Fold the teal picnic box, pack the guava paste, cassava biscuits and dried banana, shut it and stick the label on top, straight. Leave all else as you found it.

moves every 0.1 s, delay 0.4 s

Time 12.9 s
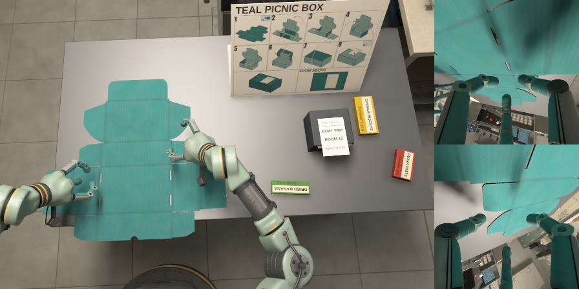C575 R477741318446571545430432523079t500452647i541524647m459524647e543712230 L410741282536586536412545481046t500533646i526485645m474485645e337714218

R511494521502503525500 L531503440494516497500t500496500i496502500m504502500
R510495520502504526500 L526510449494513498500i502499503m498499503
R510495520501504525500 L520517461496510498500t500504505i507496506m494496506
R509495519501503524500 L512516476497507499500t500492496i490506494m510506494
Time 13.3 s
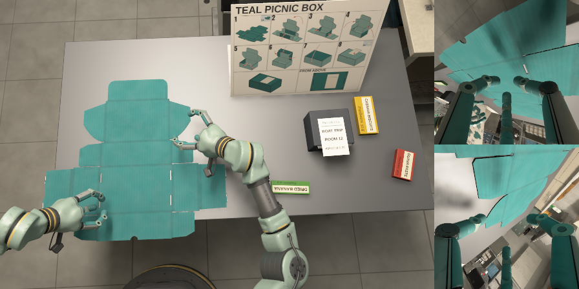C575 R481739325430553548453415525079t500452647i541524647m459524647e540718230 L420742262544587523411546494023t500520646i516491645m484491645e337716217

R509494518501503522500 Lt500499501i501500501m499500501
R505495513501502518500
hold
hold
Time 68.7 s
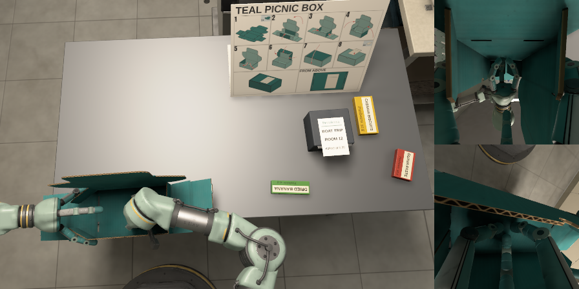C575 R444753263471596500405471511015t500485646i513508646m486508647e527703240 L417739263592538509473546585142t500592640i578455641m436463648e326727200

Lt500502499i501500499m502501502
Lt500503498i501500499m499499501
Lt500505497i502499498m494497499
Lt500504496i503498497m487492493
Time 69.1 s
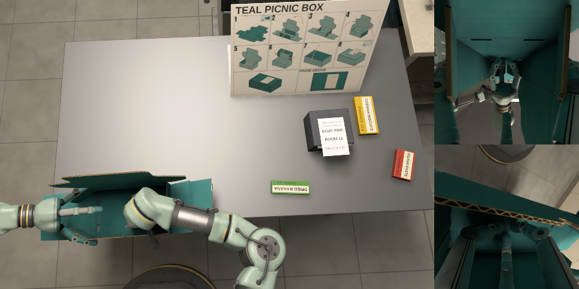C575 R444753263471596500405471511015t500485646i513508646m486508647e527703240 L418739263592538508473546584142t500593640i580454640m433462647e326727200

Lt500504497i504498497m485492491
Lt500503497i503499498
Rt500484506 Li503499498m494496495
Lt500497502i498502501m504502502
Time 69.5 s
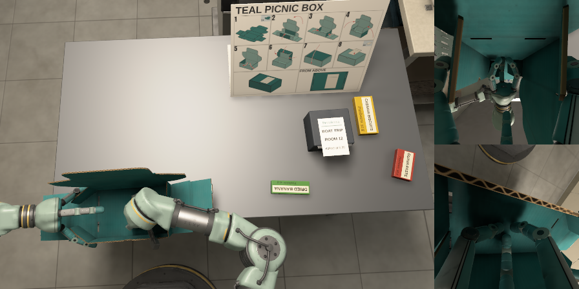C575 R444753263471596500405471511014t500486646i513508646m486508647e527703240 L418739263592538508473546585142t500598636i585451636m431460647e326727200

Lt500492505i493505505m511506506
Lt500492505
Li492505505m508505504
Rt500484506 Lt500493505i490507507m507504504
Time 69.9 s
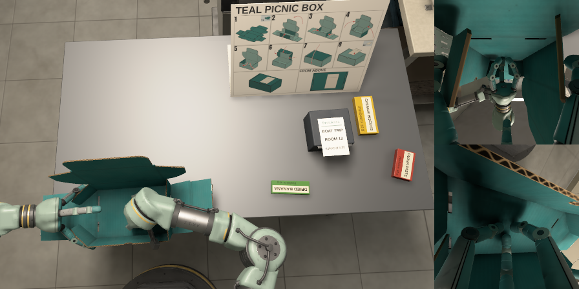C575 R444753263471596500405471511014t500486646i513508646m486508647e527703240 L418739263592538509473546584142t500601633i588449634m418453639e326727200

Lt500493505i489507508m507504504
Lt500492505i488508508m508504504
Lt500494504i491506506m504502502
Rt500484505 Lt500497502i494504504m499499499
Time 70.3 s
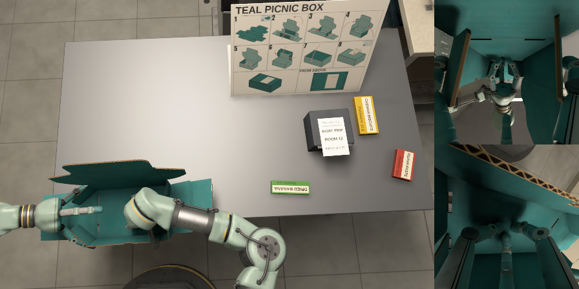C575 R444753263471596500405471511015t500486646i513508646m486508647e527703240 L418739263592538509473546584142t500596637i585450635m429459645e326727200

Lt500498501i495503503m495497498
Lt500499500i497503502m493496497
L503498501i497502502
L503499503t500500501m496498498
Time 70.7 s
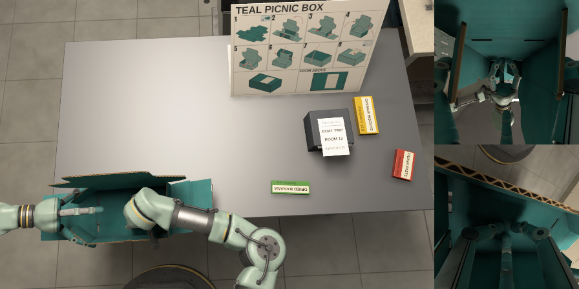C575 R444753263471596500405471511015t500485646i513508646m486508647e527703240 L417739263592538508473546584142t500593640i582451638m436463649e326727200

Lt500500501i497502503m497499499
Li497502502m498499499
Lt500499500
Rt500484506 L502499501m499499500
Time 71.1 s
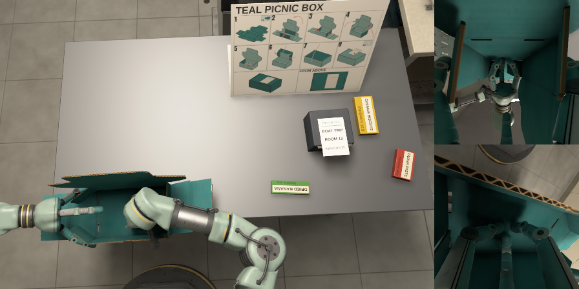C575 R444753263471596500405471511015t500485645i513508646m486508647e527703240 L418739263592538508473546584142t500594639i583451637m430459646e326727200

hold
hold
R502485498 Li496504503
R502462498
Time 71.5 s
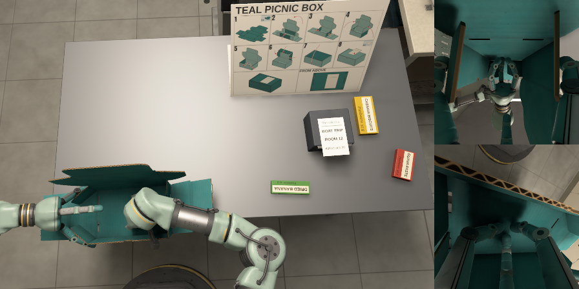C575 R444753263471596500405471511015t500485645i513508646m486508647e527703240 L418739264592538508473547584142t500594639i585449636m427458645e327727200

R501441498
R502428498t500503499i502501500m499501500
R509427498500499502500t500511496
R520432500501498503500t500508496i504502500m497502500
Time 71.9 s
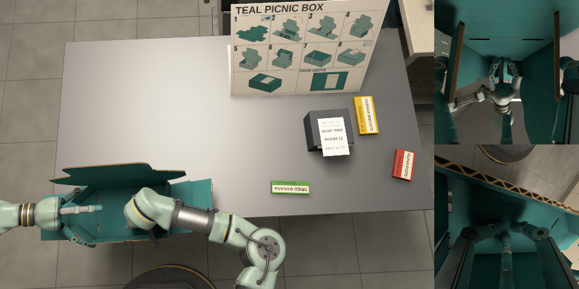C575 R444752263471596499405472512020t500478649i513508646m486508647e527701241 L418739264592538508473547584142t500594639i585450636m427457645e327727201

R538448504501497506500m497502500
R554465507502496508500i503502500m496502500
R567481509503494510500t500497499i504502500m495502500
R573489510503494511500
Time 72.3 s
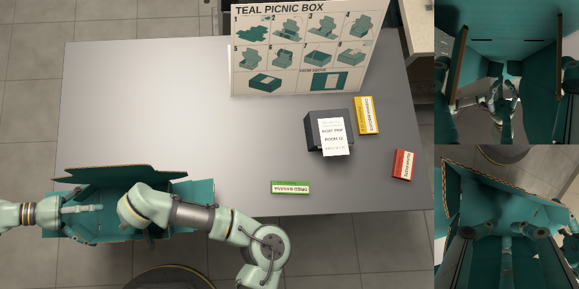C575 R446730263470596499405471512021t500478649i515509646m485509646e529688242 L418739264592538508473546585142t500595639i584450636m427457645e327727200

R574494510504493511500t500494500i506503500m495503500
R574496511504493511500t500496500i504502500m497502500
R574497511504493511500t500493500i506504500m494504500
R573498511503494512500t500497500i503502500m497502500
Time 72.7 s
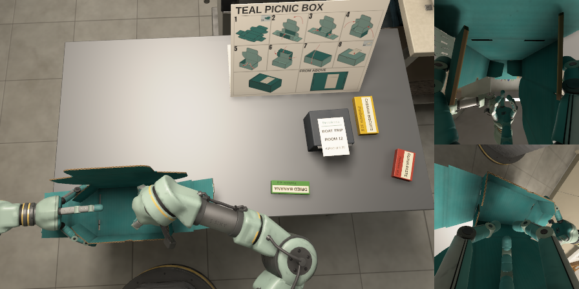C575 R462719266462593499408462506028t500478647i519511646m481511646e546686233 L418739264592538508473546585142t500595639i584450636m427457645e327727200

R569504509503494515500t500492500i507504500m492505500
R562513508503495518500t500496500i504502500m496502500
R549523506502497521500t500490500i509505500m491505500
R537531504501499523500t500497500i503502500m497502500
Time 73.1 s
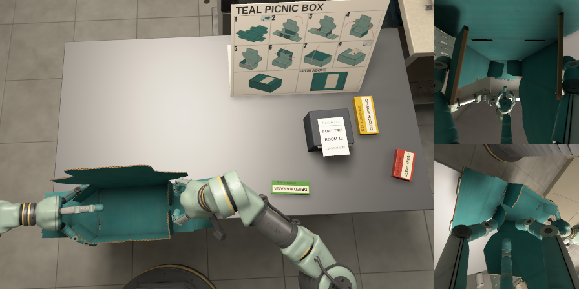C575 R485718270451587500413451497041t500471647i524514646m476514646e563688220 L418739264592538508473546585142t500595638i584450636m427457645e327727200

R527536502500500525500t500490500i509505500m491505500
R520539501500500525500t500497500i503502500m497502500
R508542500500500525500t500491500i509505500m492505500
R497543499500500524500
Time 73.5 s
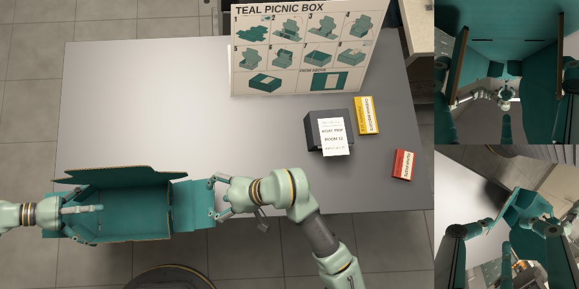C575 R504722272434575499425434492057t500463647i531518647m469518647e571695209 L418739264592538508473546585142t500595638i584450636m427457645e327727200

R493533498500500517500i505503500m495503500
hold
Rt500499500
hold
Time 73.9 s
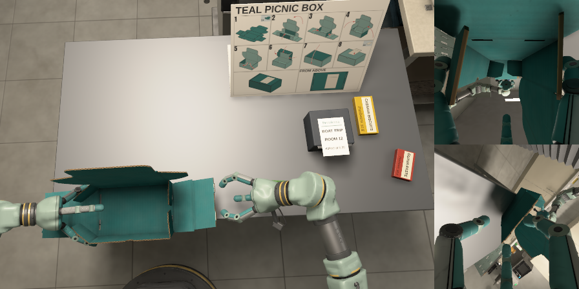C575 R509734273416554498446416492072t500456647i538522647m462522647e572706204 L418739264592538508473546584142t500595638i584450636m427457645e327727200

hold
hold
hold
R498499499
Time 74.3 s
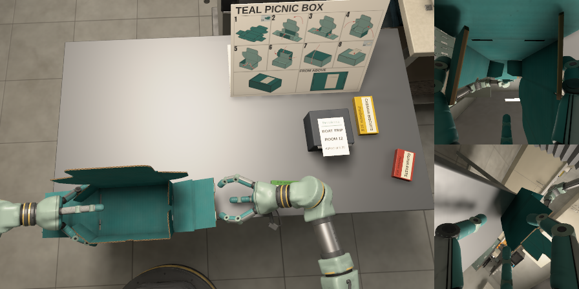C575 R508741273410544498456410492079t500452647i541524647m459524647e571710204 L418739264592538508473546585142t500595638i584450636m427457645e327727200

R497499499
hold
hold
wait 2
R487504497500501501500
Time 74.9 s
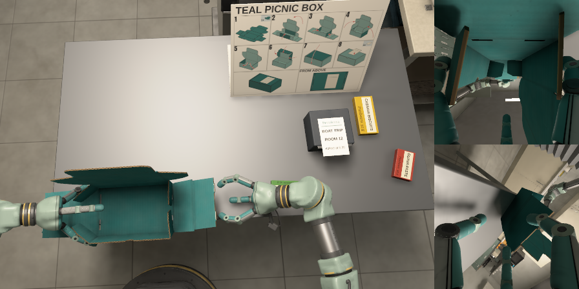C575 R507741273410544498456411492079t500452647i541524647m459524647e571710204 L418739264592538508473546585142t500595638i584450636m427457645e327727200

R475507496500502503500
R466499495500503506500
R465486496500502509500
R466476496501501508500
R468473496500500506500
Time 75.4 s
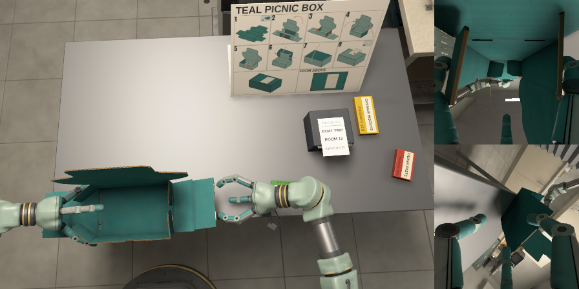C575 R506742273410544498456410492079t500452647i541524647m459524647e571711204 L418739264592538508473546585142t500595638i584450636m427457645e327727200

R476479496
R486487497500500502500
hold
hold
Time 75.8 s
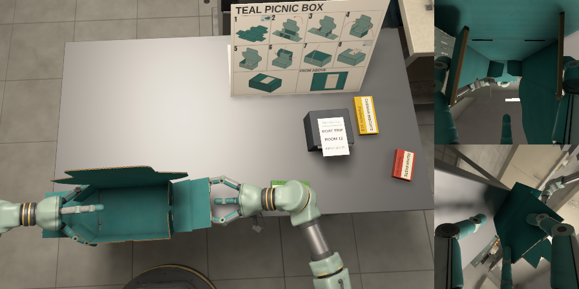C575 R495738272407536500464407493079t500452647i541524647m459524647e570714204 L418739264592538508473546585142t500595638i584450636m427457645e327727200

hold
Lt500499501i498502502
Lt500499500i499501501
Lt500501499i501500499m499500499
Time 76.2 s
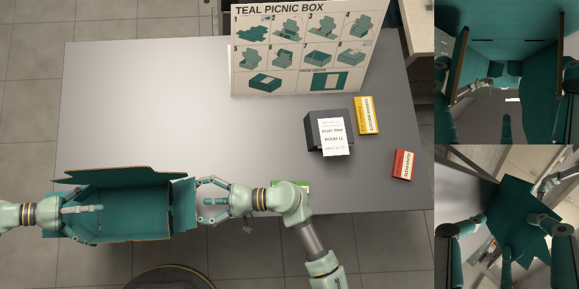C575 R490734271406534500466406493079t500452647i541524647m459524647e569714204 L418739264592538508473546585142t500595638i584450636m427457645e327727200

Ri501501500 Lt500502498i502499498m498499498
Ri500501500 Lt500503498i503498498m496498498
Lt500503498i503499499m496498498
Lt500502498i502499499
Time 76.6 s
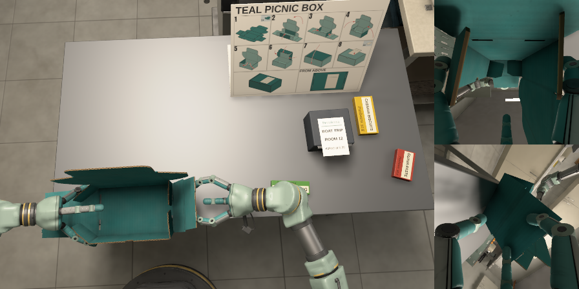C575 R490734271406534500466406493079t500452647i541524647m459524647e569714204 L418739264592538508473546585142t500596638i585450636m427457645e327727200

Lt500502498m499499499
hold
hold
hold
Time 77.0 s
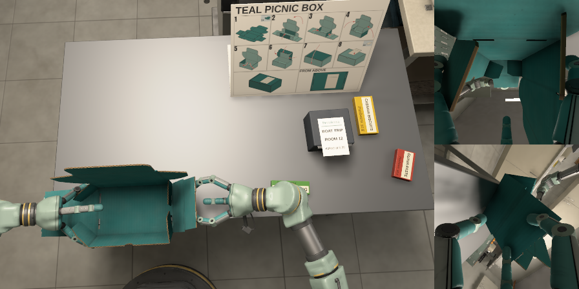C575 R490734271406534500466406493080t500452647i541524647m459524647e569714204 L418739264592538508473546585142t500600635i589447633m423456643e327727200

Li499501501
Lt500499501
Li498501501
L499499499
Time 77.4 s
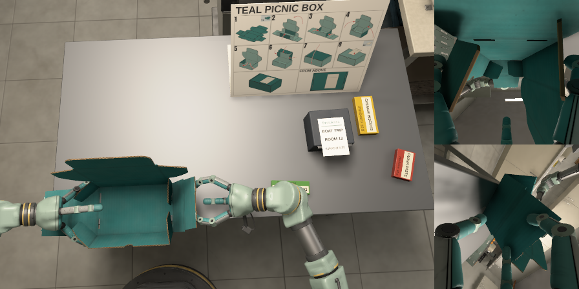C575 R490734271406534500466406493080t500452647i541524647m459524647e569714204 L418739264592538508473546585142t500601634i589447633m422455642e327727200

hold
Lt500499501
hold
hold
R492494499500501500500
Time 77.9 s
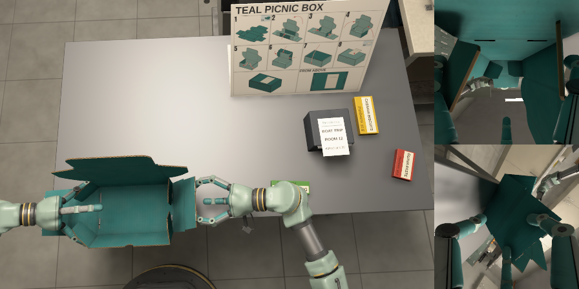C575 R490734271406534500466406493080t500452647i541524647m459524647e569714204 L418739264592538508473546585142t500601634i588448633m422455642e327727200

R483489498
R476486498
R472486497500501500500 Lt500499501i501500500
R472488498
R473490497i501500500
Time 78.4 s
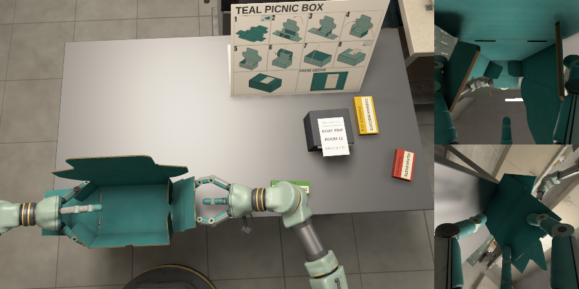C575 R487733271406534501466406493080t500452647i541524647m459524647e569714205 L418739264592538508473546584142t500601635i588448634m422455642e327727200

R480493497 Lt500498500
R488495498
hold
Lt500497502i497503503m505503503
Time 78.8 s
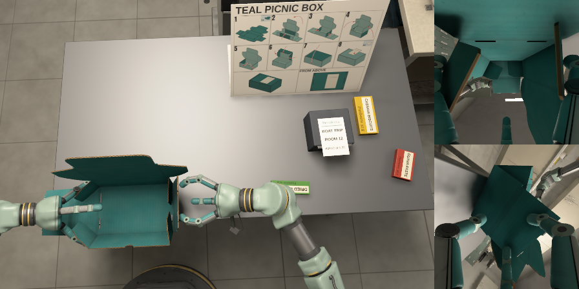C575 R479729271406534502466406494080t500452647i542524647m459524647e567714207 L418739264592538508473546585142t500600635i589447633m422455642e327727200

Ri500501500 Lt500495503i494504504m509505504
Li495504504
Lt500496503m506504502
Lt500494504i495504503m505503502
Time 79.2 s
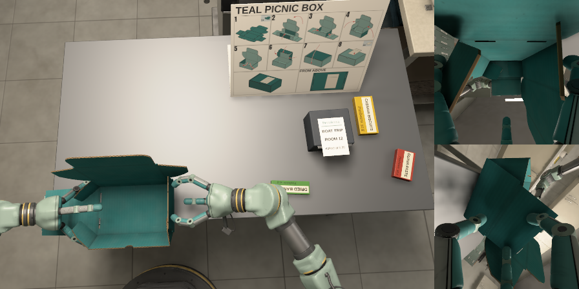C575 R477729271406534502466406494080t500452647i542523647m459524647e566714208 L418739264592538508473546584142t500599635i589448633m424456644e327727200

Lm504502502
Lt500493505i494504504m504503503
Ri500501500 Lt500494504m503502502
Li494504504
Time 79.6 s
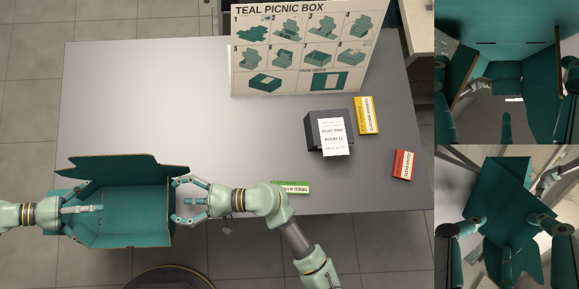C575 R477729271406534502466406494080t500452647i542524647m459524647e566714208 L418739264592538508473546584142t500597637i586450635m432461646e327727200

Lt500494503i494505504m503502501
Li494505505
Lt500495502i496504504m501500500
Lt500497502i497503503m498498500
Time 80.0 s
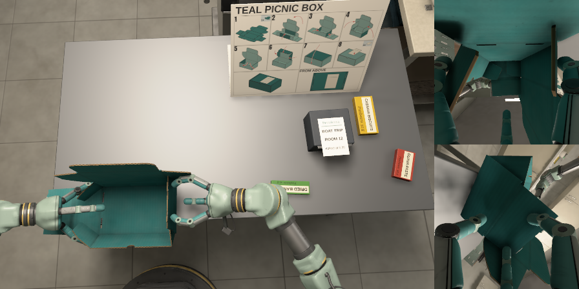C575 R477729271406534502466406494080t500452647i542525647m459524647e566714208 L418739264592538508473546584142t500594640i584450636m436463649e327727200

Ri500499500 Lt500498501i498503502m496498499
R511502498 Lt500499501i499501501m499499500
R531507497501501500500 Lt500499500i500500499m502502500
R551513497501502499500 Lt500501499i501499499m502501500
R562518497i499500500 Lt500502498i502499498m499500500
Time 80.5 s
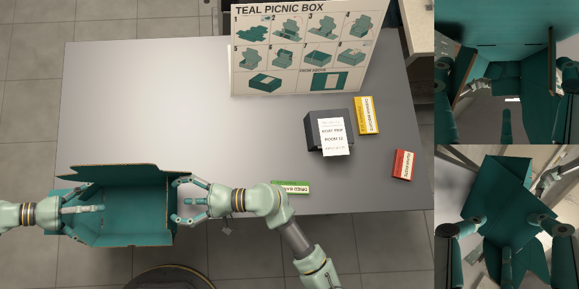C575 R477729271406534502466406494080t500452647i542525647m459524647e566714208 L418739264592538508473546584142t500593640i583451638m435462649e327727200

R566517499500501497500 L501500499500501501500t500500499i499500500m499500500
R567512500500500493500 L501504500499502503500t500500499i500500499m499499500
R559496501499500488500t500503500i497498500m503498500 L502507501499503506500t500507495i507496495m489494494
R543475500499500483500t500507499i492495499m508495499 L503510502499503507500t500515488i513494491m473484483
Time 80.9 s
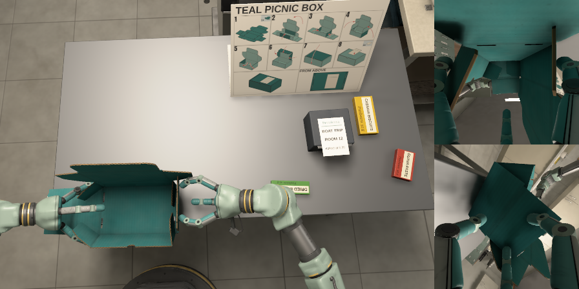C575 R487732270406535503465406494080t500452647i542524646m459524647e571713203 L418739264592538508473546585142t500594639i584450636m437464649e327727200

R522461499499500478500t500505500i496497500m504497500 L503510502500503508500t500507495i509496494m480489487
R502456498499500476500t500506499i493496499m507496499 L503511502500503508500t500508493i505498496m480488485
R487458498500500475500t500515497i483490496m517490496 L503508501500503507500i502500499
R479460498500501475500t500504500i496498500m504498500 Lt500503497m492495493
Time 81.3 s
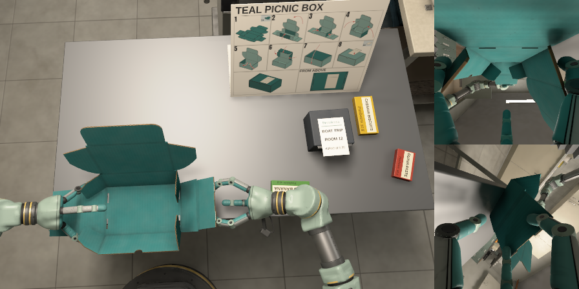C575 R508735271409542503458409494077t500454647i540523646m460523647e575707199 L419741265591541506473546585142t500599635i588448633m430460647e328726202

R472464498499501475500t500503501i498499501m502499501 Li501500499
R465467497499502475500t500499502m498501502
R454475495498503478500t500509498i489494497m511494497
R443487494497504481500t500502500i498499500m502499500
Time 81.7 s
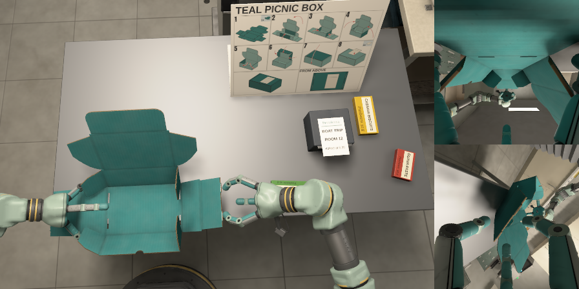C575 R509723271423564502436423495049t500466645i527516644m473515645e575696203 L420744265587549503473544586142t500608628i595445629m407446631e329724206

R435498493496505485500t500504501i498499501m503499501 L499499499
R430504492496506487500t500502501i499500502m501500502
R429506492496507489500t500509501
R429507491497507489500t500505500i496498500m504498500
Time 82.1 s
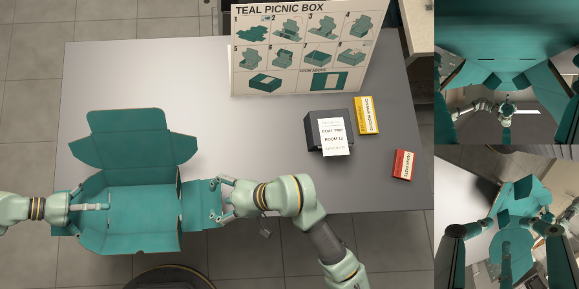C575 R498714270442582503418442498041t500470645i524514645m476514645e568688215 L420745266587550503473544586142t500608627i594446630m406446630e330724206

R429508491497507490500t500505500i496497500m504497500
R429509491497506490500t500506500i496497500m504497500
R434517492496506490500i496497500m504497500
R442529493497505491500t500505500i496498500m504498500
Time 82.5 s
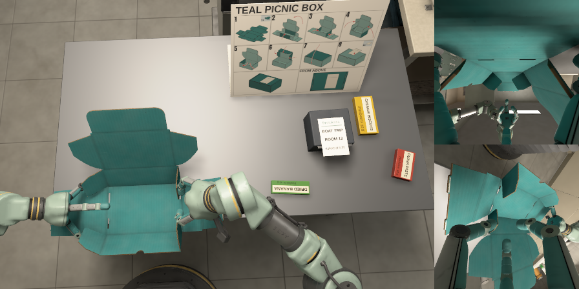C575 R477715268455589502411455506036t500475647i523514647m477513647e554686228 L420745266587550503473544586142t500608627i594446630m406446630e330724206

R457544495498504493500t500503500i496498500m505498500
R473556496499503496500t500503499i497498499m503498499
R488564497t500509496i490494495m510494495
R497568498t500501500i498499500m501499500
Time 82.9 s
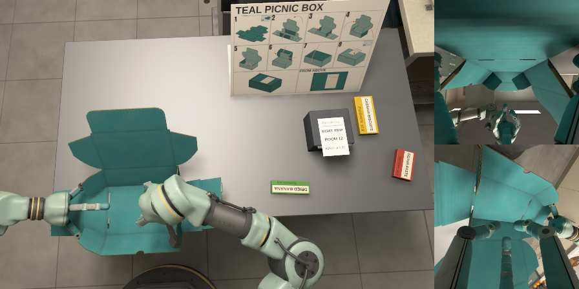C575 R455720266466594501407467514025t500481647i519511647m482510647e534685240 L420745266587550503473544586142t500608627i594446630m406446630e329724206

R500557498t500502499i497498499m503498499
R501536498t500496502i503502502m497502502
hold
hold
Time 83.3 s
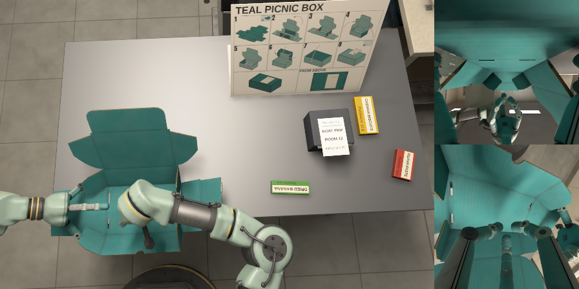C575 R446741265471596500406472518009t500488645i511506644m489506644e528696241 L420745266587549503473544586142t500608627i594446630m406446630e329724206

hold
Ri500500501
R501499499
hold
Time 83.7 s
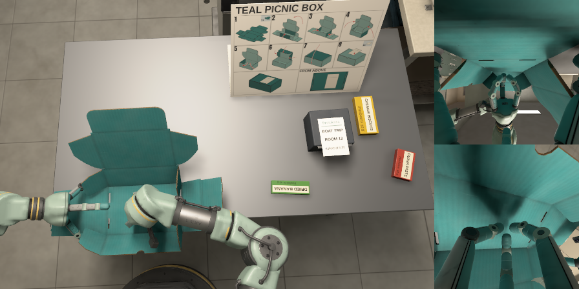C575 R446750265471596500406471517015t500485646i513508646m487507646e528702240 L420745266587549503473544586142t500608627i594446630m406446630e329724206

R501499499 L502499499
R502499499
hold
R502499499
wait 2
R507504501500499500500 L508499498500499500500
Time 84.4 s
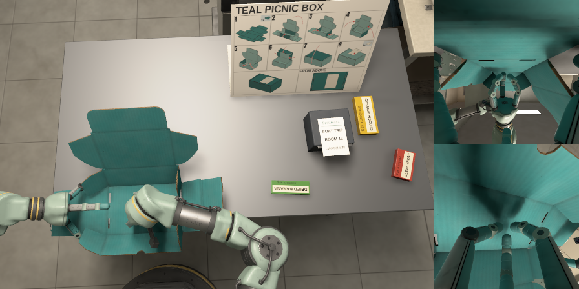C575 R446750265471596500406471517015t500484647i514508647m487508646e528702240 L420745266587549503473544586142t500608627i594446630m406446630e330724206

R513509503500497500500 L514499498
R514514503 L519500498500498501500
R510516502 L520500499500498501500
R505512500 L519499499t500501500
Rt500496502 L517499500
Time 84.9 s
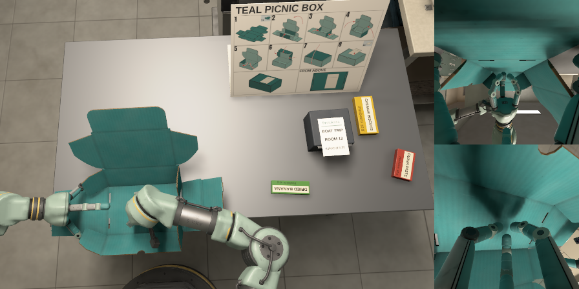C575 R447751265471596500406472516015t500484647i514508647m487508646e530702240 L421745265587549503472544585142t500608627i594446630m406446630e330724206

L515499501t500501499i502498498
Rt500491505 L514499501
Rt500490505 L509495502498499497500
Rt500488506 L505491503496499493500
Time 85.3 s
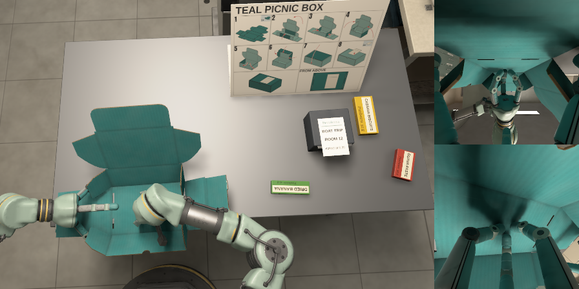C575 R450754266471596500405471515012t500490643i514508647m487508646e531704238 L427745265586550504470543585142t500609627i594446630m406446630e333725208

Rt500487507 L502487504494499491500t500502499
Rt500486507 L500486504493500490500
Rt500485507 L500484505493500492500
Rt500484507 L501484505493500493500t500499500i497500502m501501501
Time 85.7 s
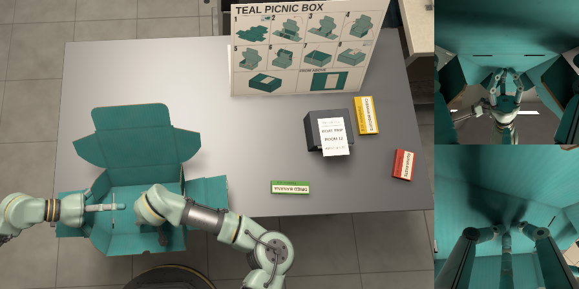C575 R450754266471596500405472515012t500490643i514508647m487508646e531704238 L430744266587549504471545584142t500608627i596444628m406446630e335726210

Rt500483507 L503483506493499495500t500498501m499500500
R500508500t500482507 L504483505493499497500t500499500i497499502m503502502
Rt500482507 L503487503t500496503i491502507m506503505
Rt500481507 L502492502
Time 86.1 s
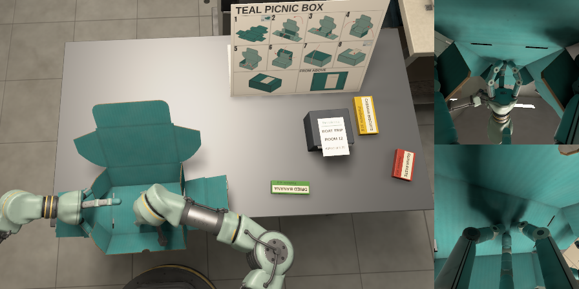C575 R450754266471596500405472515012t500489644i514508647m487508646e531704239 L430741267591540501475554581142t500610627i598445627m406446630e336727210

Rt500481507 L500497500m504502503
Rt500480507 L499498500
Rt500479507 L500499500i492500506
hold
